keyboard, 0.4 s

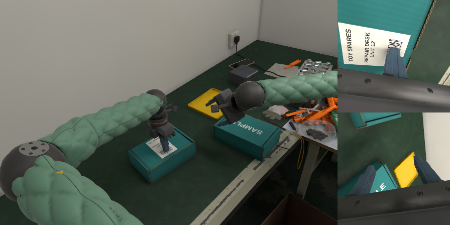R 113 614 808, -43 71 56, -43 -71 56, 77. L -85 722 757, 8 99 -10, 60 -13 -79, 0. Base. Camera 1557, -6 59 81, 99 10 0

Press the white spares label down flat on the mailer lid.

L> a6 r40 s7 z40
